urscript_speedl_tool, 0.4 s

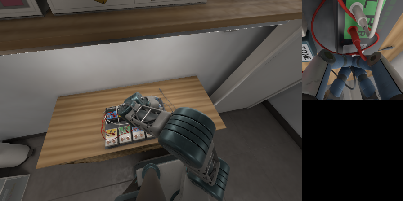R 37 604 305, 41 84 36, 36 -51 78, 4, tips 0 -11 155, 8 0 156, 0 12 158, -15 0 159. Base. Head 78 60. Camera 696, 0 87 50, 100 0 0

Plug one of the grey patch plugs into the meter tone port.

speedl(in_tool([0.004, -0.007, 0.015, 0.00, 0.01, -0.01]), a=5)
rq_move(255)
set_thumb([0.000, 0.000, 0.000])
set_index([0.000, 0.000, 0.000])
set_middle([0.000, 0.000, 0.000])
set_ring([0.000, 0.000, 0.000])
set_base([0.000, 0.000, 0.000])
set_head([0.00, 0.00])
